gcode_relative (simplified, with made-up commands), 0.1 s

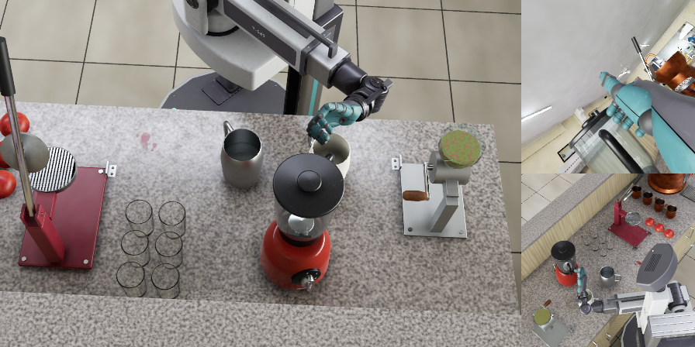R 218 598 1195, 70 69 19, 61 -71 37, 0, tips 65 95 80, 23 66 104, 4 68 110, -12 64 105, -30 58 92. Camera 903 1033 2501, -34 -33 -88, -73 68 3

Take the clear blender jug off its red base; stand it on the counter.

G91 G1 X1.1 Y-1.3 Z-5.2 A1.5 B2.2 C-1.9 S0.0
